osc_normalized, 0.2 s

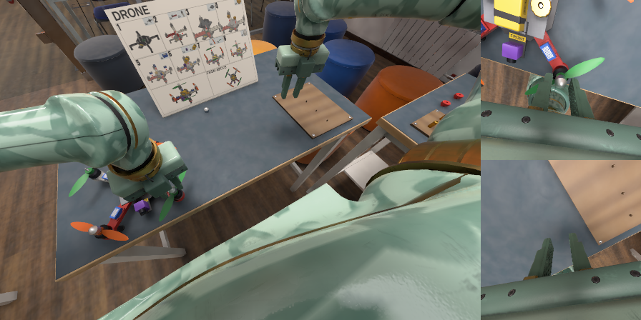R 438 -356 121, 0 0 -100, -36 -93 0, 26. L 335 48 84, 0 0 -100, 12 -99 0, 26. Base. Head -29 60. Camera 149 -32 435, 44 -24 -87, -48 -88 0

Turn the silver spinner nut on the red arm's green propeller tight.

[0.000, 0.000, 0.000, 0.000, 0.000, 0.000, 0.53, 0.000, 0.000, -0.003, -0.004, 0.001, 0.649, 0.53, 0.000, 0.000, 0.000, 0.000, 0.000]
